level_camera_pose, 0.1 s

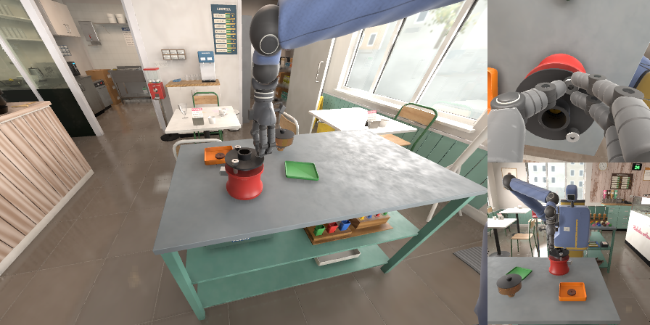R 61 305 528, 0 100 0, 35 0 -94, 6, tips 0 -15 176, 15 12 177, -15 13 177. Camera 1335, 0 57 82, 100 0 0
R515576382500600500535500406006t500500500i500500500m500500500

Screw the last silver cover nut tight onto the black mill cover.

R515577382500600500497500400000t500503499i500498499m500497499
